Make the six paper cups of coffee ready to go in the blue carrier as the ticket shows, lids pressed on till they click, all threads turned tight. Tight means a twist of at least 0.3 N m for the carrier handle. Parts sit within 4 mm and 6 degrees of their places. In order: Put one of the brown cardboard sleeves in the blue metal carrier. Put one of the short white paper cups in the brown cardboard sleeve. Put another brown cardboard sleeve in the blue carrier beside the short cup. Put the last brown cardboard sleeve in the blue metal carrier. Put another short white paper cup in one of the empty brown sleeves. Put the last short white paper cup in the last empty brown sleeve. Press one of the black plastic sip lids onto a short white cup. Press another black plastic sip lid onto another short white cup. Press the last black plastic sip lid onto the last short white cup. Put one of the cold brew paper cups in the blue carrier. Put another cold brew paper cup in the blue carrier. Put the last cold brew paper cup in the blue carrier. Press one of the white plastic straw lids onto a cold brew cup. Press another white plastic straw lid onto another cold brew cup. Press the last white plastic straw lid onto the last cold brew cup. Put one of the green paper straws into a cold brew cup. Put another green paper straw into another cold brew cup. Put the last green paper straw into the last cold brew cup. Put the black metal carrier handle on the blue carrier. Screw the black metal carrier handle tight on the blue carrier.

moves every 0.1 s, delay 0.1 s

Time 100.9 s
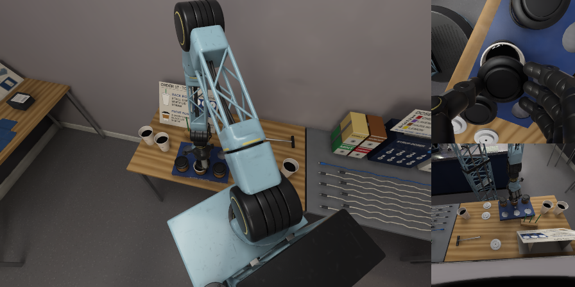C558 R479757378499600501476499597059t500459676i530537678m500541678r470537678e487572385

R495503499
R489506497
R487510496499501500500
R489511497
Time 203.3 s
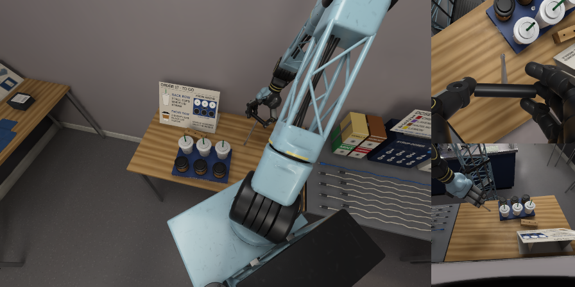C558 R551701409476596485434496575084t500449676i530540677m500556678r470539677e566537357

R447490477504486496500
R446490480504486496500
R446490482504486497500
R444489485505486497500
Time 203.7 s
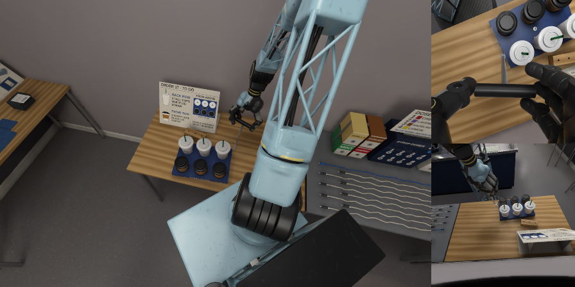C558 R530698399485598486421497561084t500449676i530540677m500556678r470539677e550528354

R444489486505486497500
R443489487505486497500
R443490489505486498500
R443490490506486498500
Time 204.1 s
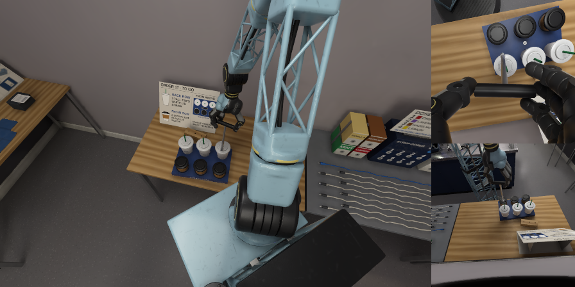C558 R507693394492599491410497544084t500449676i530540677m500556678r470539677e533522350

R444491490506487498500
R450498490505488498500
R458507492504490498500
R472518496503493499500
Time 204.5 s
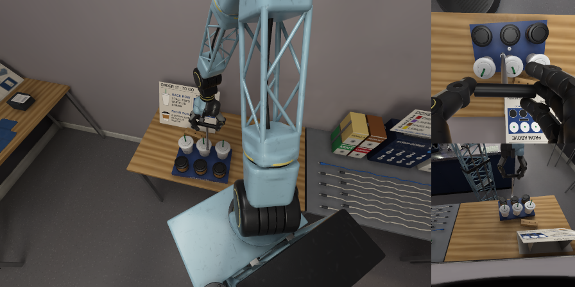C558 R485691391497600498404497526084t500449676i530540677m500556678r470539677e517519345

R482524498502496500500
R492524498501498500500
R497518499
R500510500
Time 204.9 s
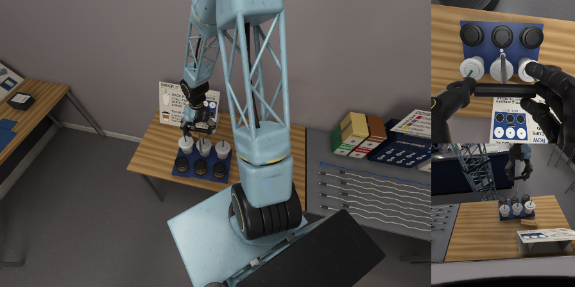C558 R477700389498600500402498519084t500449676i530540677m500556678r470539677e505525351

hold
hold
hold
hold
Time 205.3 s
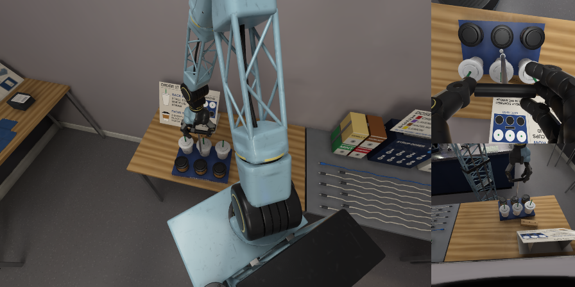C558 R477702389498600500402498519084t500449676i530540677m500556678r470539677e505526352

R502504500502500500500
R505510501503500500500
R504521501
R502529502
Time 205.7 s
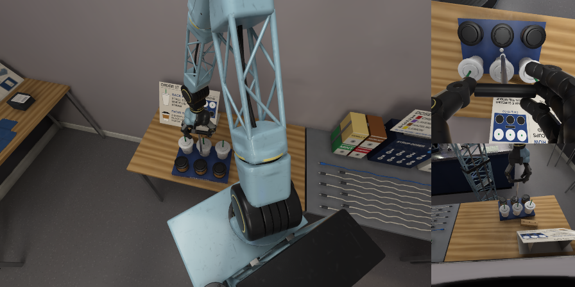C558 R477704389498600502402498519084t500449676i530540677m500556678r470539677e503527353

R500535501
R500535501
R500529499
R501520500
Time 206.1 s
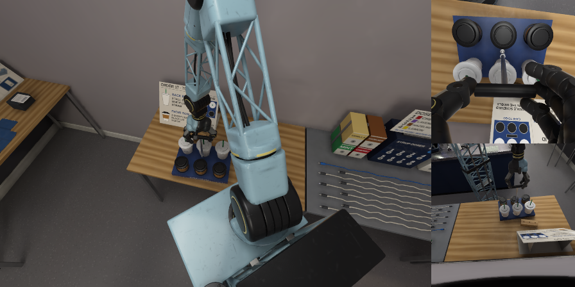C558 R478718390498600503402498519084t500449676i530540677m500556678r470539677e495538363

R500510500
hold
hold
hold
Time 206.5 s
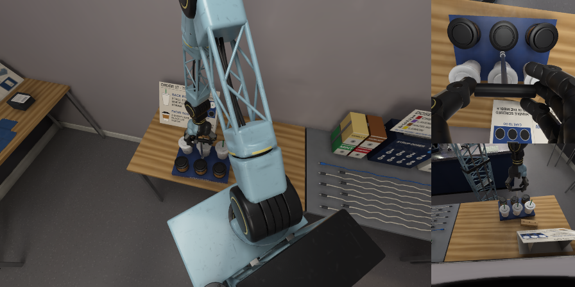C558 R478723390498600503402498519084t500449676i530540677m500556678r470539677e494541365

hold
R501506501
R501511502
R501512502
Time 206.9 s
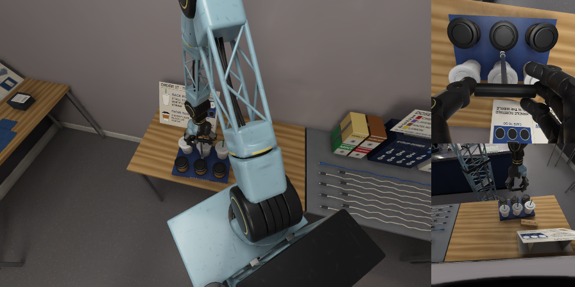C558 R478723390498600503402498519084t500449676i530540677m500556678r470539677e493541365

R500509501
R500508499
R500507499
hold
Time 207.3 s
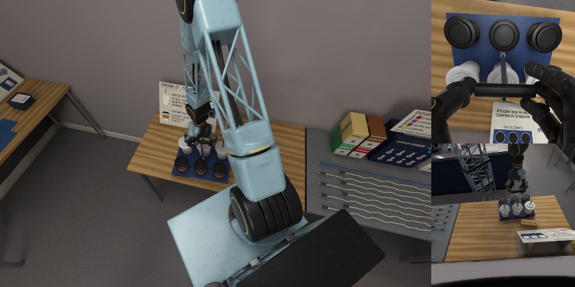C558 R478728390498600503402498519084t500449676i530540677m500556678r470539677e491545369

hold
R500501500
hold
hold
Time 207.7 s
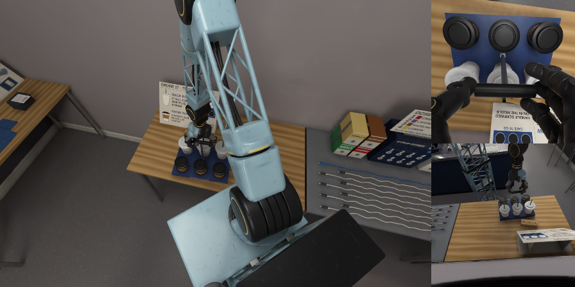C558 R478728390498600503402498519084t500449676i530540677m500556678r470539677e491546369

R500501500500504500500
R500501500500508500500
R499501500500514500500
R499501500500518500500
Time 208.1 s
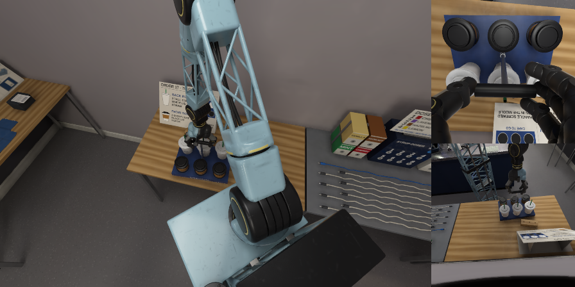C558 R478728390499600503403498526084t500449676i530540677m500556678r470539677e490546368

R499501500500521500500
R499501500500521500500
R499501501501521500500
R499501501501521500500
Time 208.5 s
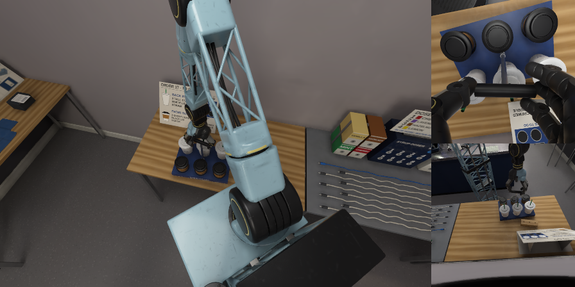C558 R478728390499600503413498549084t500449676i530540677m500556678r470539677e488546367

R499501501500522500500
R499501501500521500500
R499501501500521500500
R499501501500521500500
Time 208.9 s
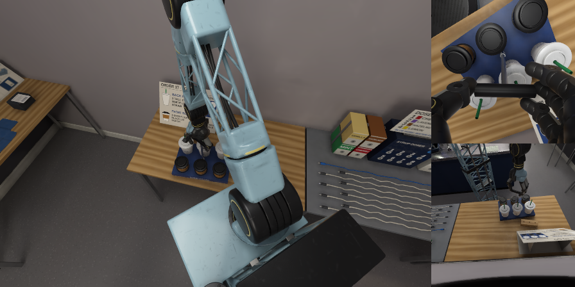C558 R477728390501600504430498572084t500449676i530540677m500556678r470539677e484546366

R499501502500521500500
R500501502500521501500
R500501502501521501500
R500501502500521500500t500510499m500485499
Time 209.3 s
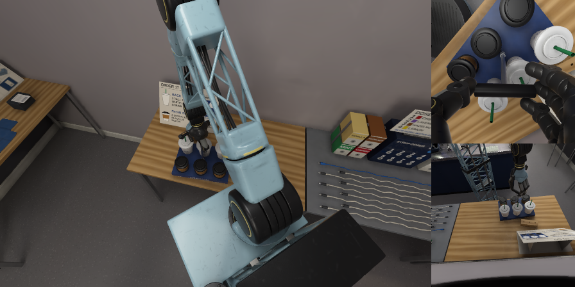C558 R477728391502600503454498589084t500449676i530540677m500556678r470539677e482546365

R500501502500521500500t500503500m500495500
R500501502500521500500t500499500m500501500
R500501502501518500500i500501500r500501500
R500501501500513500500t500499500i500502500m500501500r500502500
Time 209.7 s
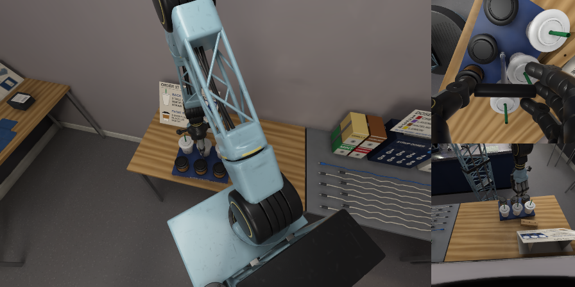C558 R476729391502600503481498598086t500448676i530540677m500557678r470539677e480546364

R499501500500507500500m500501500
R500500500t500498500i500504500m500503500r500504500
Rt500494500i500509500m500506500r500509500
Rt500489500i500516501m500509500r500516501
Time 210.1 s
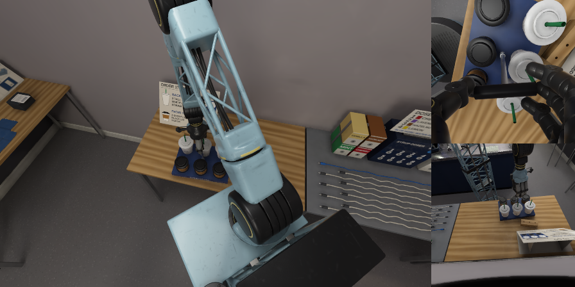C558 R476729391503600502493498600090t500446676i530541677m500559678r470541677e478547364

Rt500488500i500518501m500511500r500519501
Rt500493500m500507500
Rt500498500i500507500m500503500
R498500502m500499500
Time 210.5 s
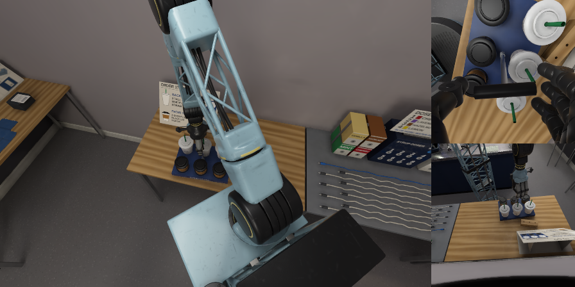C558 R476729391503600502493498600112t500435676i530560679m500570678r470561679e478547364

R487500509499501502500
R477500519497502503500m500497500
R475500532498503502500
R481500540499504501500m500497500
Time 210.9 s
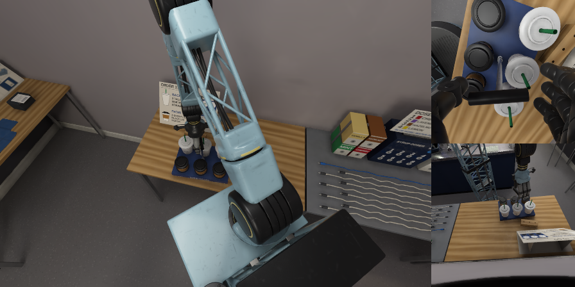C558 R470729396500600500495500600109t500436676i530562678m500568678r470562679e477549365

R493500542500504500500m500497500e494512507
R506499541500504500500m500497500e502511510
R519500534500504501500m500497500e512508513
R528500527501504501500m500497500e520504514
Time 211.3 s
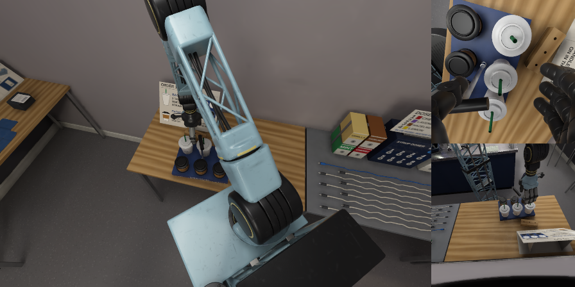C558 R468729411501600499500501600106t500436676i530562678m500565678r470562679e476553367

R536500514501504500500e525499512
R539500501501504500500e527496509
R537500486500504500500e526492505
R530500475500504500500
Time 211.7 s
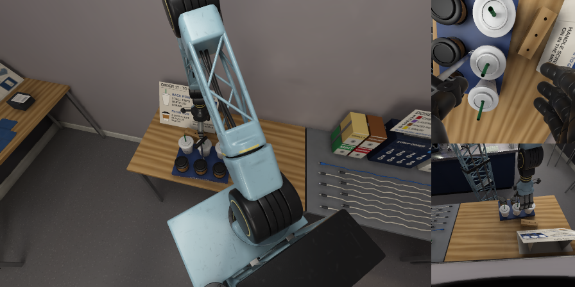C558 R483729417500600500507500600104t500436676i530562678m500563678r470562679e487552372

R517500466500504500500
R504500462500504500500t500498499
R488500465500503500500
R477500472500503500500t500497499
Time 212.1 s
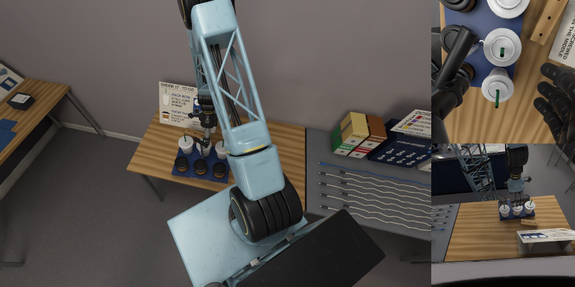C558 R488729406499600500512500599102t500438676i530562678m500563678r470562679e491549371

R468501485499504500500t500496499
R466500498499505499500
R468500513500504499500
R474500523500504500500
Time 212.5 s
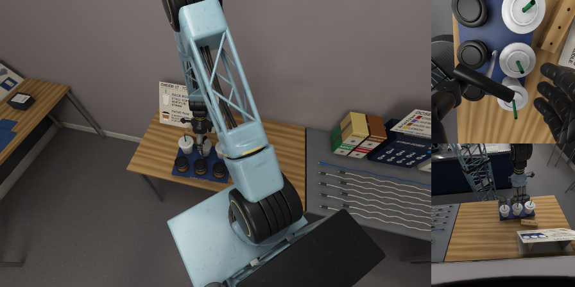C558 R478729399500600500517500599105t500435675i530562678m500563678r470562679e482548367

R487500533500504500500
R501500537500505500500t500501501
R515500534500505500500t500502501
R527500527501504501500t500504501
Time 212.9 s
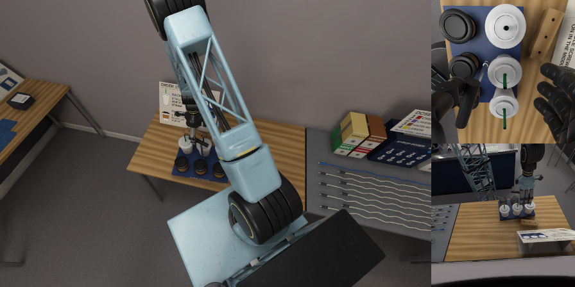C558 R473729412501600499524500597108t500431675i530562678m500563678r470562679e476553368

R536500516501504501500t500505501
R540500503501504500500t500505501
R537500487500504500500t500505501
R530500474500504500500
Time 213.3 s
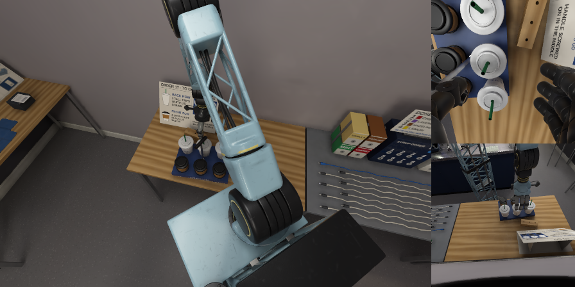C558 R484729417500600500529500596105t500434676i530562678m500563678r470562679e484553372

R519500466500504500500
R506500462500503500500
R489500465500503500500t500498500
R478500471500504500500t500497499
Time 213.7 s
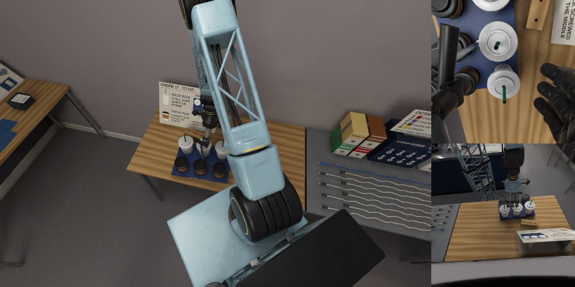C558 R492729405499600500534500594100t500439677i530562678m500563678r470562679e491549371

R469501482499504500500t500496499
R465500496499504500500t500495499
R467500511500504500500t500495499
R473500523500504500500
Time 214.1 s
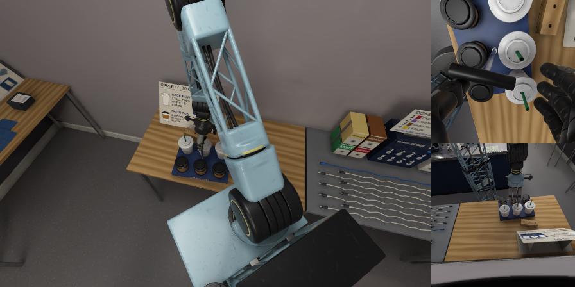C558 R482729398500600500539500592102t500437676i530562678m500563678r470562679e484548368

R486500532500504500500t500498500
R496500534500504500500
R501500523t500501500
Rt500502500
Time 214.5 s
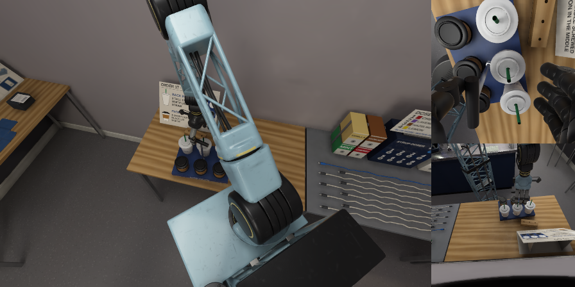C558 R475729410500600500545500589108t500431675i530562678m500563678r470562679e476552367

Rt500503501
Rt500504501
R501500501
R508500507500501500500t500504500
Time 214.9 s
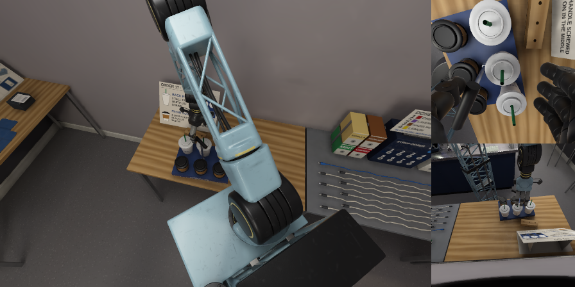C558 R475729410500600500545500589107t500433676i530562678m500563678r470562679e476552367

R519500517500503500500t500504500
R531500518500504500500t500505500
R539500510500504500500
R539500495500504500500
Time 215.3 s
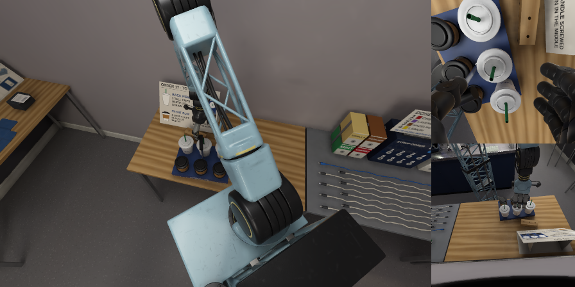C558 R482729415500600500548500588105t500434676i530562678m500563678r470562679e480553370

R535500481500504500500t500503500
R524500470500504500500
R513500463500504500500
R498500462500504500500t500499500
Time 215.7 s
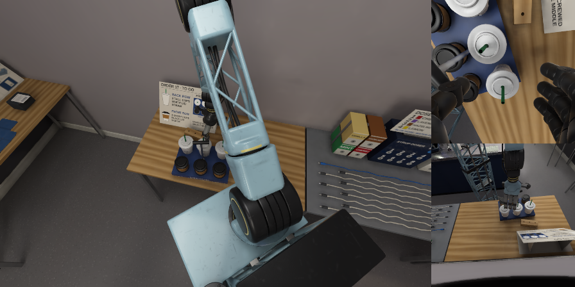C558 R495729407500600500554500584100t500439676i530562678m500563678r470562679e492549372

R485500466500503500500t500497500
R473501476500503500500t500496500
R466501488499504500500t500495500
R465500502499504500500t500495500
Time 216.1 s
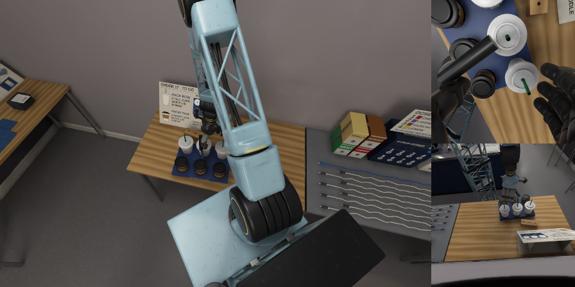C558 R489730396499600501558500581100t500439676i530562678m500563678r470562679e487547369

R468500515500504500500t500495500
R478500528500504500500t500496500
R490500535500505500500e477512498
R505500536500505500500e490511504
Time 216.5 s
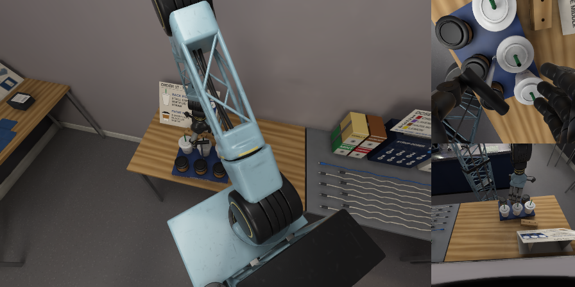C558 R479730401500600500562500578106t500434676i530562678m500563678r470562679e478550366

R518500531500504500500e505508510
R531500522501504500500t500502500
R539499511501504500500t500503500
R539500495501504500500t500505500
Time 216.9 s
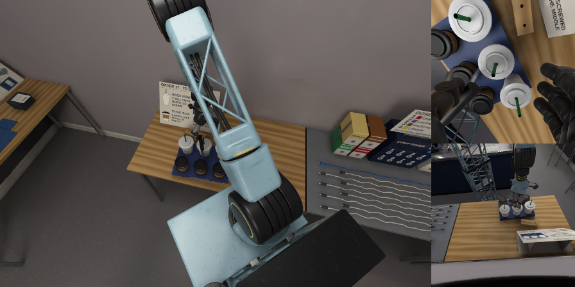C558 R485730413500600500567500574108t500431676i530562678m500563678r470562679e478554369

R535500481500504500500t500505500
R525500470500504500500
R514500463500504500500t500503500
R498500461500504500500
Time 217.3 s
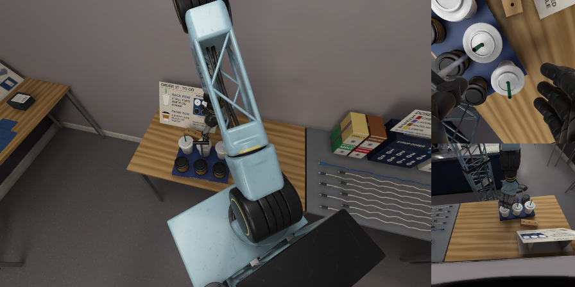C558 R498730407500600500572500570103t500436676i530562678m500563678r470563679e490550372

R485500465500504500500
R476500474499503500500t500498500
R473500484499502500500t500496500
R476500494499502500500
